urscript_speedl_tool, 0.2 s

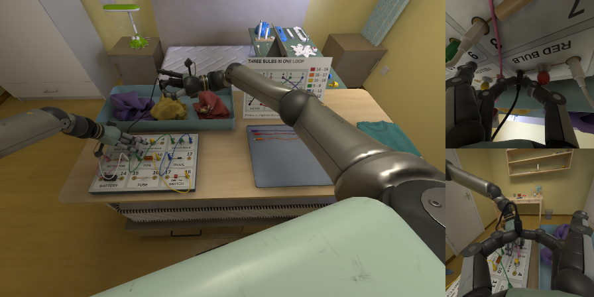R -230 398 559, -97 0 -25, -25 1 97, 5, tips 0 -13 129, 23 91 139, 0 9 131, -23 91 138. L -424 625 493, 31 86 40, -86 7 51, 4, tips 0 11 143, 23 -78 145, 0 -11 146, -23 -89 140. Base. Head -19 54. Camera 685, 0 81 58, 100 0 0

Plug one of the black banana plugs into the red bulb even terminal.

speedl(in_tool([0.000, 0.000, 0.000, 0.00, 0.00, 0.00]), a=5) # right
rq_move(255) # right
set_thumb([0.000, 0.000, 0.000]) # right
set_index([0.000, 0.000, 0.000]) # right
set_middle([0.000, -0.006, -0.006]) # right
set_ring([0.000, 0.000, 0.000]) # right
speedl(in_tool([-0.010, -0.002, -0.006, 0.00, 0.00, 0.00]), a=5) # left
rq_move(255) # left
set_thumb([0.000, 0.031, 0.018]) # left
set_index([0.000, -0.032, -0.016]) # left
set_middle([0.000, -0.046, 0.034]) # left
set_ring([0.000, -0.017, -0.014]) # left
set_base([0.000, 0.000, 0.00])
set_head([0.00, 0.00])
